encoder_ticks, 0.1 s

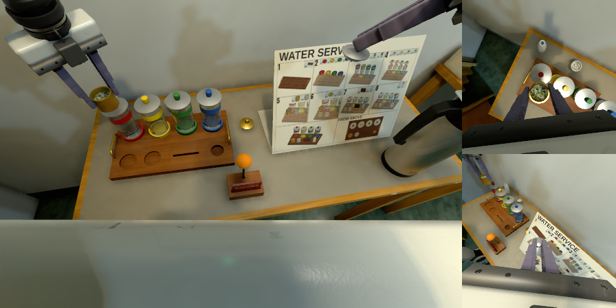R joints 107 72 -87 109 108 -69 -10, 501 -248 348, 41 46 -79, 75 -67 0, 12. L joints 106 55 -103 100 91 -88 90, 494 314 218, 10 9 -99, 72 -70 1, 49. Torso joints 385. Base. Head 0 60. Camera 136 0 557, 50 0 -87, 0 -100 0
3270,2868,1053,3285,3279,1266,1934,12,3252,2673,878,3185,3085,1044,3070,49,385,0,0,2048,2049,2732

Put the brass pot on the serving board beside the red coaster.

3271,2867,1054,3284,3279,1264,1936,0,3246,2734,842,3293,3063,1070,3138,39,384,0,0,2048,2049,2732
